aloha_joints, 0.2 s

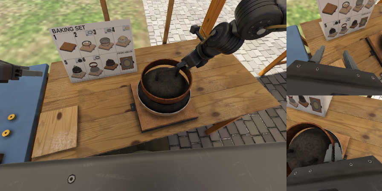R joints 116 45 -118 127 -49 -12 -52, 521 -207 211, 41 32 -85, 64 -77 2, 5. L joints 125 83 -115 127 -57 -4 -71, 490 414 246, 58 -27 -77, -42 -91 0, 60. Torso joints 687. Base. Camera 119 -4 608, 53 -4 -85, -7 -100 0
[2.177, 1.442, -2.015, 2.214, -1.000, -0.075, -1.233, 0.55, 2.022, 0.790, -2.054, 2.217, -0.853, -0.205, -0.905, 0.05, 0.687, 0.000, 0.000, 0.000]

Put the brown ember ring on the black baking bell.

[2.177, 1.443, -2.015, 2.214, -0.999, -0.075, -1.233, 0.55, 1.987, 0.798, -2.056, 2.211, -0.830, -0.224, -0.927, 0.00, 0.687, 0.000, 0.000, 0.000]
